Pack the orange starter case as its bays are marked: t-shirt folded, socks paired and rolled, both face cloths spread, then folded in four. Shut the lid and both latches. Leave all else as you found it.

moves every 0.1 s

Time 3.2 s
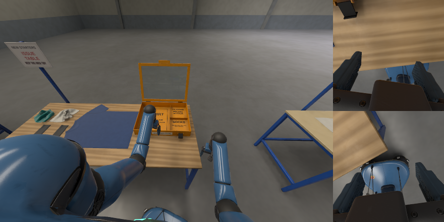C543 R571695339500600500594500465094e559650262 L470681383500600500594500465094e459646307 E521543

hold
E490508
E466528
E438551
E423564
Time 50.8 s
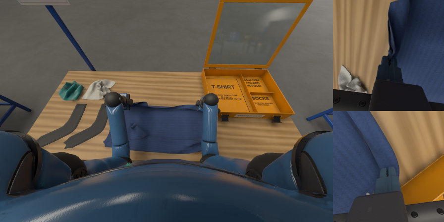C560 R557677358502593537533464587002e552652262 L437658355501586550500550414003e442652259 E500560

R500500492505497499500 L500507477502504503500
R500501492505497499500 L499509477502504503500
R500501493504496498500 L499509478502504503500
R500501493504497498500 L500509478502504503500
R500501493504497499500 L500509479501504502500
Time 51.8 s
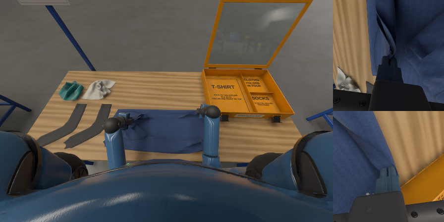C560 R557678350501587550522451584002e551653245 L437668332501583556484555418003e447651226 E500560

R500504494502498498500 L499513482501503502500
R500504494502498498500 L499514483501503502500
R499503495502497499500 L500515483501502502500
R500504495502498499500 L500515483501502502500
R500504495501498498500 L500514484
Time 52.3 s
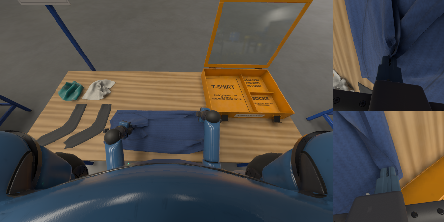C560 R557680347501584554517447583002e551653239 L436677321501582557478556420003e450646211 E500560

R500503497 L500509490500501501500
R500501499
L500501500500501500500
hold
hold
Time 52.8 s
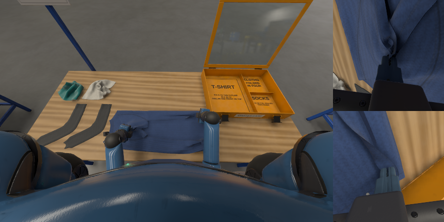C560 R557681346501584554515447583002e551653238 L436679319501582557476556420003e452645208 E500560

L500499500
hold
hold
hold
R500501496501500500500 L500501496499500500500
R501501492502499500500 L500502492
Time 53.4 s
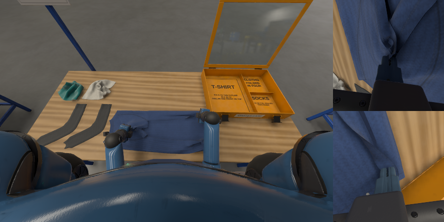C560 R557681346501584554515446583002e551653237 L436679318501582557476555420003e452644208 E500560

R502501490502498499500 L500502490499500500500
R502501489502498499500 L500502489499500500500
R502501490502499499500 L500502490498500501500
R501502491502499499500 L500501492
R500501495 L500501495499500500500
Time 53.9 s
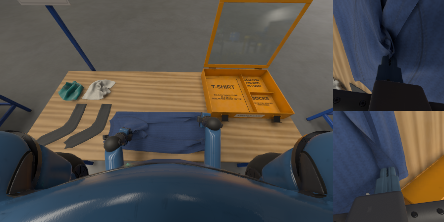C560 R558682340501582558512443581002e550652229 L436680313500584555476553419003e453642204 E500560

hold
hold
hold
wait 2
R501500500500500500508 L500500499500500500510
R501500500500500500516 L500500499500500500515
